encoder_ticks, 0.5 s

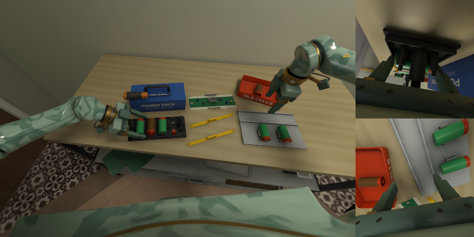R joints 76 70 -77 100 -130 100 106, 459 -411 90, 1 0 -100, -95 30 -1, 79. L joints 57 51 -76 103 -93 53 106, 430 111 30, 1 -73 -68, 100 -2 3, 82. Torso joints 319. Base. Camera 139 -7 522, 54 -5 -84, -9 -100 0
2913,2842,1168,3181,569,3186,3257,79,2702,2632,1183,3223,992,2647,3257,82,319,0,0,2048

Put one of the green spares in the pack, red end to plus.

2873,2990,1182,3452,577,3175,3304,79,2700,2619,1167,3203,973,2650,3265,82,318,0,0,2048
